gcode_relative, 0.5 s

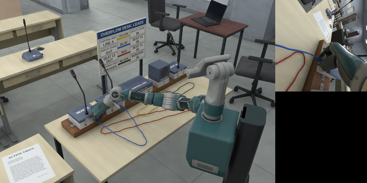R 727 -202 68, 35 -15 -93, 47 88 3, 2, tips 16 35 123, 17 58 125, 6 45 63, -10 43 56, -22 42 50. Base. Camera -29 891 1128, 34 -77 -55, -91 -41 0

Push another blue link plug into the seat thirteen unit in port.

G91 G1 X-2.9 Y4.6 Z0.7 A0.2 B-0.4 C0.7 S0.0
M100 (index) 0.5 -1.4 -0.7
M100 (base) 0.1 -0.2 0.0
